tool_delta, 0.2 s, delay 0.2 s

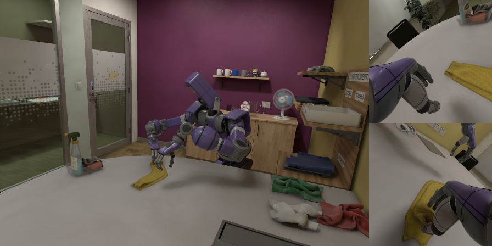R -164 580 1400, 3 100 -9, 32 -10 -94, 41, tips 15 19 125, 21 75 125, 4 75 125, -13 75 122. L -81 482 1084, -1 100 -1, 89 1 45, 45, tips 15 -17 124, 21 -77 125, 4 -77 125, -13 -77 122. Base. Camera 617, 1 22 97, 100 -4 0

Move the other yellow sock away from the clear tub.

R500496500500500500506t500497500i500503500m500503500r500503500 L474570481499500525502t500500500i500499500m500499500r500499500 B500500500
